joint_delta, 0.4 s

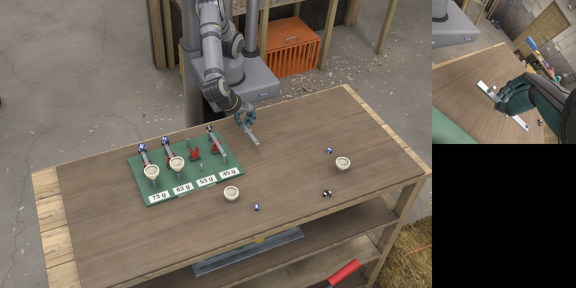R joints 52 28 32 91 19 81 -120, 428 -95 122, 0 0 -100, -4 100 0, 7, tips 12 30 104, 20 48 105, 6 49 105. Torso joints 532. Base. Camera 1426 -585 1160, -65 25 -72, 37 93 -1

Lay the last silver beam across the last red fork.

R554611442316438621431493t504519492i499492497m499491495 B500500500
